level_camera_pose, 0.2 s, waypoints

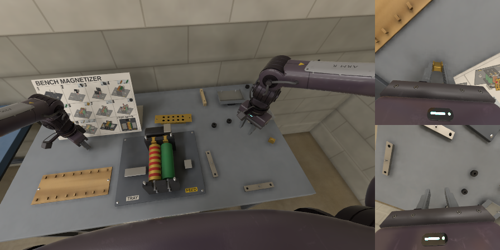R 253 544 375, -1 100 -1, -64 0 77, 37. L -500 662 357, -1 100 0, -85 -1 53, 25. Base. Camera 1510, 0 81 59, 100 0 0
R563636344499600499436500577037 L375666339499600500415499553025 B500500500

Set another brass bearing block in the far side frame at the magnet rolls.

R576639345499600500430500571037 L375666339499600500415499553020
